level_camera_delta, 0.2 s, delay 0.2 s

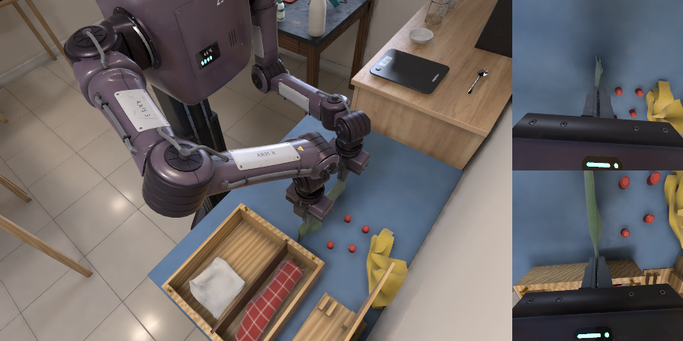R 61 773 395, 0 100 -1, 76 0 -65, 2. L 175 773 527, 0 100 0, 76 0 -65, 2. Base. Camera 901, -8 80 59, 99 10 0

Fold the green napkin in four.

R496506503500500500499 L496506503500500500499 B500500500
